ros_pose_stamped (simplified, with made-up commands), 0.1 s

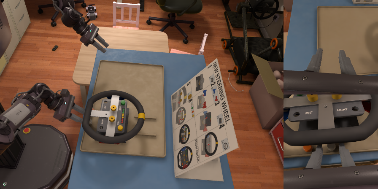R 437 -107 48, 76 0 -64, 0 -100 0, 34. L 476 265 132, 75 -10 -66, -14 -99 0, 35. Base. Camera 639 -712 919, 3 66 -75, 100 4 8
right_pose: {position: {x: 0.4371, y: -0.1065, z: 0.0482}, orientation: {x: 0.907, y: 0.000, z: 0.421, w: 0.001}}
right_gripper: {position: 0.0344}
left_pose: {position: {x: 0.4764, y: 0.2654, z: 0.1323}, orientation: {x: 0.908, y: -0.064, z: 0.414, w: 0.027}}
left_gripper: {position: 0.0349}
base: {forward: 0.0000, left: 0.0000, turn_left: 0.000}

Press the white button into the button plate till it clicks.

right_pose: {position: {x: 0.4380, y: -0.1066, z: 0.0478}, orientation: {x: 0.907, y: 0.000, z: 0.421, w: 0.001}}
left_pose: {position: {x: 0.4764, y: 0.2654, z: 0.1323}, orientation: {x: 0.908, y: -0.064, z: 0.414, w: 0.028}}
base: {forward: 0.0001, left: 0.0000, turn_left: 0.000}
